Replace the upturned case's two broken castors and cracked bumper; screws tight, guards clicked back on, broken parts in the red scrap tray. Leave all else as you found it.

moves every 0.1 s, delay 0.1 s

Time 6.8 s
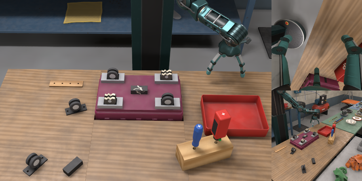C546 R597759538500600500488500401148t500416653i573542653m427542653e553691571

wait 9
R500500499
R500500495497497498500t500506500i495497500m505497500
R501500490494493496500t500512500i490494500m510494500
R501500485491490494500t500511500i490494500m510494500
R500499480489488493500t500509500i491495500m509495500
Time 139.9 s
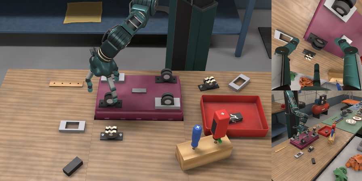C546 R470738485505600498600494498128t500428656i563536656m437536656e508683548

Rt500492497
Rm498501499
hold
Rt500502500i499500500m501500500
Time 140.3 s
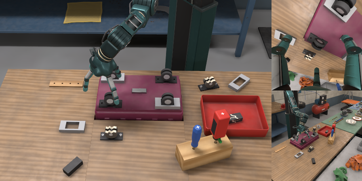C546 R470738485505600498600494498148t500416652i573542653m427542653e508683548

R508500503500498500500t500512500i494497500m506497500
R519500507500494500500t500513500i490494499m510494499
R533501511500491500500t500510499i491495499m509495499
R544501514500488500500t500506500i491495500m509495500
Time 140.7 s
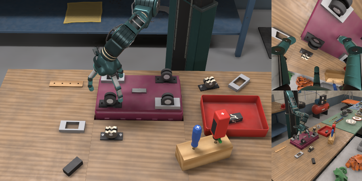C546 R475738487506600498600495504131t500428653i565537653m435537653e510686550

R549501516500487501500t500505500i490494500m510494500
R548501516500485501500t500505500i489494500m510494500
R547501516500484500500t500505500i490494500m510494500
R548501516500484500500t500507500i490494500m510494500
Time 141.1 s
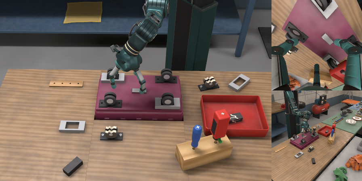C546 R495738494504600499597496524108t500434652i553531652m447531653e520695560

R550500517500484500500t500507500i490494500m510494500
R550500517500484500500t500508500i490494500m510494500
R551500516500485500500t500509500i490494495m510494495
R551501516500485500500t500509500i490494490m510494490
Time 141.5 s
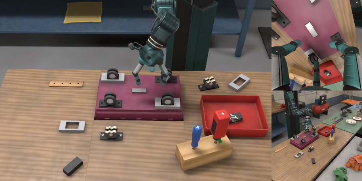C546 R516738501503600499589497546084t500444652i541524652m459524652e528701571

R550504516500485500500t500509500i490494486m510494486
R549507517500485500500t500511496i490494489m510494489
R549511516500484500500t500512491i490494494m510494494
R549514516500484500500t500511488i491495498m509495498
